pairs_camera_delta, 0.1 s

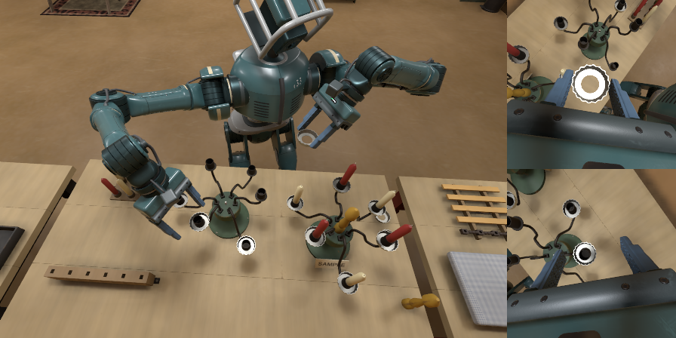R -158 118 561, 36 68 64, -48 73 -49, 85. L 145 -89 614, -55 64 53, -39 -76 51, 56. Base. Camera 846, 1 -56 -83

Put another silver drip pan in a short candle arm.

R: position x=+0 y=+0 z=+0 | L: position x=-65 y=-16 z=+13 rotation rx=+0.1 ry=+4.1 rz=+6.9 grip=-8 | base forward=+0 left=+0 turn_left=+0.0
